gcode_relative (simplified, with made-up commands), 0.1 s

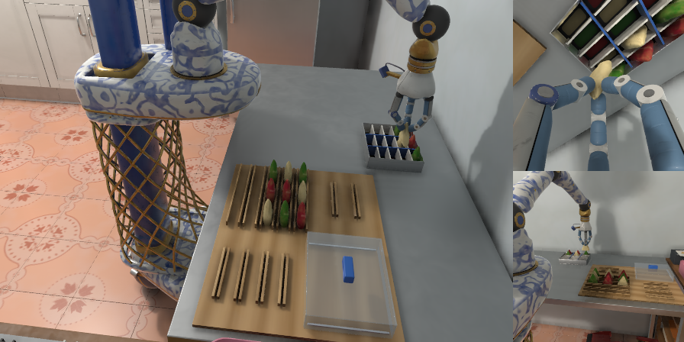R 624 -119 129, 4 2 -100, 94 33 4, 9, tips 0 -13 147, 11 6 146, -11 6 146. Base. Camera 354 -1044 629, -10 80 -60, 99 13 2

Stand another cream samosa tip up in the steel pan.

G91 G1 X3.6 Y2.0 Z-3.9 A0.0 B0.0 C0.0 S0.0
